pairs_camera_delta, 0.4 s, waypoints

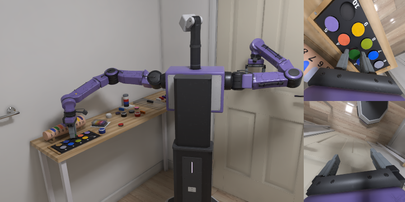R 683 -159 1801, 5 94 33, -97 -3 23, 94. L -479 203 1647, 4 94 33, 5 33 -94, 35. Base. Camera 756, -5 -94 -33

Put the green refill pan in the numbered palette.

R: position x=+0 y=+0 z=+0 | L: position x=+0 y=+4 z=+2 rotation rx=+0.0 ry=+0.0 rz=+0.1 grip=-6 | base forward=+0 left=+0 turn_left=+0.0
